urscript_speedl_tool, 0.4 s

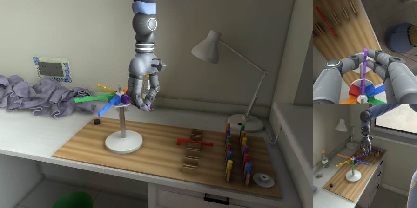R -45 316 704, -4 100 -5, -71 -6 -70, 0, tips 0 -11 175, 15 11 177, -15 11 177. Base. Camera 558, -1 41 91, 100 1 0

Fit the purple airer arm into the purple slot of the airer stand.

speedl(in_tool([0.000, -0.001, 0.002, 0.00, 0.00, 0.00]), a=5)
rq_move(255)
set_thumb([0.000, -0.046, 0.021])
set_index([0.000, 0.035, 0.018])
set_middle([0.000, 0.035, 0.017])
set_base([0.000, 0.000, 0.000])
